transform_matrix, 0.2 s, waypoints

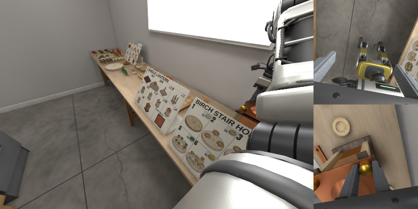R 176 -718 1047, 0 0 -100, -13 -99 0, 25. L 305 152 1414, 0 0 -100, 0 -100 0, 110. Base. Head -35 40. Camera 110 -49 1371, 63 -44 -64, -57 -82 0
right matrix: 0.992 -0.127 0.004 0.176 -0.127 -0.992 0.000 -0.718 0.004 -0.001 -1.000 1.047; gripper: 0.025
left matrix: 1.000 0.000 -0.001 0.305 0.000 -1.000 0.001 0.152 -0.001 -0.001 -1.000 1.414; gripper: 0.110
base: 0.000 0.000 0.000
head: -0.609 0.696

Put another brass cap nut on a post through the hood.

right matrix: 0.821 -0.570 -0.002 0.176 -0.570 -0.821 0.005 -0.718 -0.004 -0.003 -1.000 1.047; gripper: 0.015
